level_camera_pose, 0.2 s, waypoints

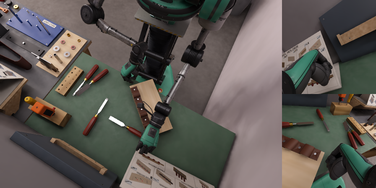R -19 885 384, 27 93 -25, -94 20 -29, 0, tips 21 44 80, 17 48 124, 6 43 74, -10 40 66, -22 39 60. L 15 821 14, -39 76 -51, 23 62 75, 0, tips 21 -44 81, 17 -48 124, 6 -44 75, -10 -40 66, -22 -39 60. Base. Camera 1732, 3 94 33, 100 -4 0
R495721346527593475406520471000t500500500i500500500m500500500r500500500l500500500 L504705254461576449523562575000t500500500i500500500m500500500r500500500l500500500 B500500500

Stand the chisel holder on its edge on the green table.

R496721346528593475406522474000i500501500m500500501l500500501 L508706256457581460535555576000i500499500
